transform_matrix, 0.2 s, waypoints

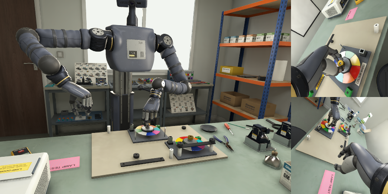R 400 -376 188, 0 0 -100, 34 94 0, 14, tips 15 27 124, 15 68 125, 6 44 74, -10 40 66, -21 39 60. L 369 -44 76, 0 0 -100, -64 77 0, 16, tips 16 -32 124, 24 -62 125, 6 -64 125, -10 -42 57, -22 -41 52. Base. Camera 1148 -489 444, -85 47 -24, 47 88 3
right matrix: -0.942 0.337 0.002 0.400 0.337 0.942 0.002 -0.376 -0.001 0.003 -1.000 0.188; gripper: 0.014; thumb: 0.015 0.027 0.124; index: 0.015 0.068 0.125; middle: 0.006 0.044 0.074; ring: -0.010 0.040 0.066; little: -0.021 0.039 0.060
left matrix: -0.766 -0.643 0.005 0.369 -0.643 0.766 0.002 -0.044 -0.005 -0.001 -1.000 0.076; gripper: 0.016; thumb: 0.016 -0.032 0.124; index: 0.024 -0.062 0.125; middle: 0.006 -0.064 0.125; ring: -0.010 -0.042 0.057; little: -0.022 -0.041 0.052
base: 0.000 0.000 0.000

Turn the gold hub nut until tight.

right matrix: -0.942 0.337 0.001 0.401 0.337 0.942 0.001 -0.376 -0.001 0.002 -1.000 0.188; thumb: 0.015 0.027 0.125; middle: 0.006 0.043 0.074
left matrix: -0.768 -0.641 0.003 0.369 -0.641 0.768 0.000 -0.044 -0.003 -0.002 -1.000 0.076; gripper: 0.002; thumb: 0.017 -0.049 0.119; index: 0.023 -0.054 0.122; middle: 0.006 -0.056 0.122; ring: -0.010 -0.042 0.056; little: -0.022 -0.041 0.051
